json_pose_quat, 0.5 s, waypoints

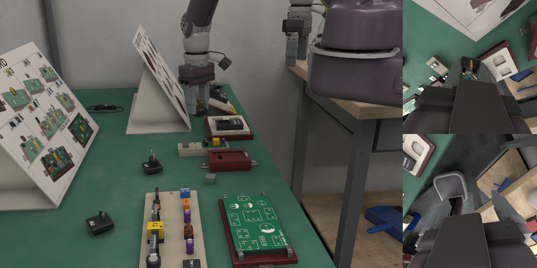R 294 -307 191, 0 0 -100, 0 -100 0, 94. L 482 -43 86, -1 1 -100, -21 -98 -1, 39. Base. Camera -36 801 422, 47 -79 -39, -86 -51 -1
{"right": {"position": [0.294, -0.307, 0.191], "rotation": [0.002, -1.000, 0.000, 0.001], "gripper": 0.094}, "left": {"position": [0.482, -0.043, 0.086], "rotation": [0.005, -0.995, 0.104, 0.007], "gripper": 0.039}, "base": [0.000, 0.000, 0.000]}

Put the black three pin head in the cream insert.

{"right": {"position": [0.294, -0.306, 0.191], "rotation": [-0.002, -1.000, 0.000, -0.001]}, "left": {"position": [0.465, -0.125, 0.068], "rotation": [0.002, -0.961, -0.277, 0.003], "gripper": 0.000}, "base": [0.000, 0.000, -0.001]}
